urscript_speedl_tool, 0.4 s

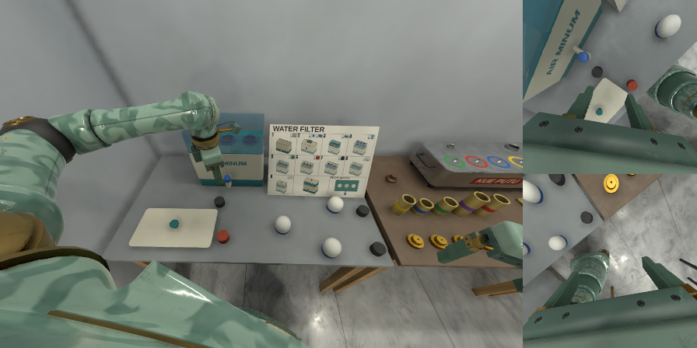R 421 368 86, 0 100 0, 91 0 -41, 110. L -140 405 367, 1 100 1, 38 1 -93, 57. Base. Head 24 48. Camera 639, 0 74 67, 100 0 0

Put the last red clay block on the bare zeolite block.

speedl(in_tool([0.000, 0.000, 0.000, 0.00, 0.00, 0.00]), a=5) # right
rq_move(0) # right
speedl(in_tool([-0.066, 0.160, 0.215, 0.01, -0.01, 0.22]), a=5) # left
rq_move(122) # left
set_base([0.000, 0.000, 0.000])
set_head([0.00, 0.00])
